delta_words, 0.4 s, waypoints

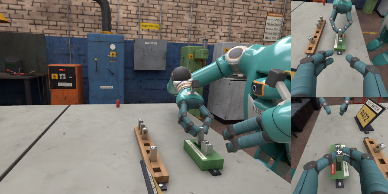R 164 191 471, 11 59 -80, -99 -2 -16, 10, tips 0 -14 144, 12 14 146, -12 14 146. L 197 148 314, -16 63 76, 98 0 20, 30, tips 0 24 145, 12 -23 146, -12 -23 147. Base. Camera 273, 1 21 98, 100 -3 0

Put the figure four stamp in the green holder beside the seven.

R right 2 down 2 near 1 close 10t500516492i500487495m500488495 L right 0 open 1t500500500i500501500m500500500
